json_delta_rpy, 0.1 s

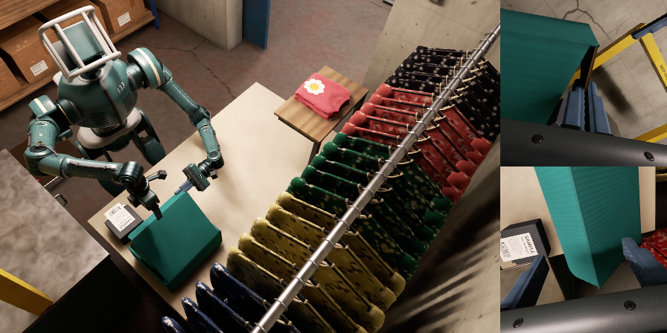R 578 -130 346, 9 1 -100, 99 13 9, 87. L 536 3 234, 13 -99 0, -75 -10 65, 2. Base. Camera 1206 -268 1501, -39 37 -84, 66 75 3

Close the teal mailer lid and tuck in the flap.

{"right": {"position": {"x": 1.7, "y": 1.3, "z": -4.9}}, "left": {"position": {"x": 1.5, "y": -0.1, "z": -0.1}, "rotation": {"roll": 0.2, "pitch": -0.3, "yaw": 0.0}, "grip": 0.00}}
